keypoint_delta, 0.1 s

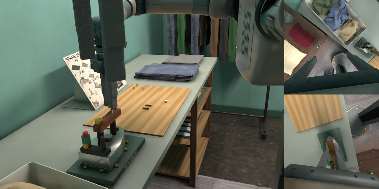R -126 371 906, 0 100 0, 69 0 -72, 24. L -66 95 399, 0 100 0, -41 0 91, 128. Base. Camera 565, -2 35 94, 100 4 0

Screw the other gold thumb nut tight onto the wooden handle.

R500509500506500492492500506 L500500500 B500500500
